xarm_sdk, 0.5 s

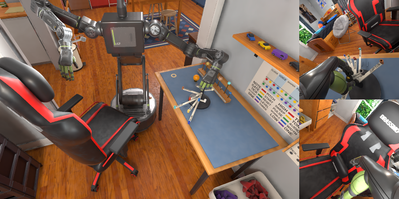R 380 -289 989, 0 0 -100, 100 0 0, 96, tips 15 -12 123, 21 106 124, 4 106 125, -13 107 122, -28 104 102. L 396 526 847, -2 -9 -100, -80 60 -4, 18, tips 14 -27 124, 23 -57 125, 6 -64 125, -10 -43 56, -22 -41 51. Base. Camera 1181 142 1604, -67 2 -74, 4 100 -1
right.set_servo_cartesian([380.2, -288.9, 988.8, 179.9, -0.1, 90.0])
right.set_gripper_position(850)
right.move_thumb(14.9, -12.1, 123.1)
right.move_index(21.1, 105.7, 124.2)
right.move_middle(4.0, 106.3, 125.3)
right.move_ring(-12.5, 106.7, 121.6)
right.move_little(-28.1, 104.4, 102.2)
left.set_servo_cartesian([395.6, 526.5, 846.6, -177.5, -4.9, -127.5])
left.set_gripper_position(163)
left.move_thumb(14.3, -26.8, 124.0)
left.move_index(23.4, -56.8, 124.7)
left.move_middle(5.9, -63.7, 125.1)
left.move_ring(-10.2, -43.2, 55.7)
left.move_little(-21.7, -41.4, 51.0)
base.move(0.0, 0.0, 0.0)

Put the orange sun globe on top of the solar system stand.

right.set_servo_cartesian([380.2, -288.9, 988.8, 180.0, -0.1, 90.0])
right.move_thumb(14.9, -12.0, 123.1)
left.set_servo_cartesian([412.5, 551.2, 890.4, -177.4, -4.9, -127.0])
left.set_gripper_position(397)
left.move_thumb(15.2, -12.5, 124.0)
left.move_index(23.5, -80.8, 124.7)
left.move_middle(5.9, -80.7, 125.2)
left.move_ring(-10.1, -41.1, 63.0)
left.move_little(-21.4, -39.7, 56.8)
